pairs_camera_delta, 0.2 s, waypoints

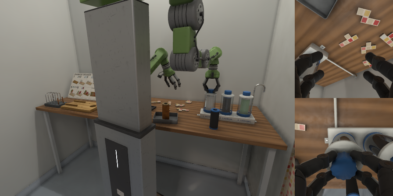R 453 -54 1097, 3 96 29, 94 7 -34, 20, tips 19 -18 145, 18 18 145, -18 20 145, -18 -20 146. L 199 -95 1156, 41 81 42, -40 -25 88, 72, tips 19 44 146, 18 -44 147, -18 -44 147, -18 44 146. Base. Camera 482, -3 -96 -29

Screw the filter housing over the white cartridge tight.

R: position x=+0 y=-1 z=+0 rotation rx=+1.3 ry=+27.3 rz=+8.0 grip=-15 thumb thumb_x=+0 thumb_y=+18 thumb_z=-8 index index_x=+0 index_y=-28 index_z=-14 middle middle_x=+0 middle_y=-32 middle_z=-15 ring ring_x=+0 ring_y=+33 ring_z=-16 | L: position x=-1 y=+0 z=+0 grip=+1 thumb thumb_x=+0 thumb_y=-1 thumb_z=+0 index index_x=+0 index_y=+0 index_z=+0 middle middle_x=+0 middle_y=-1 middle_z=+0 ring ring_x=+0 ring_y=+0 ring_z=+0 | base forward=+0 left=+0 turn_left=+0.0
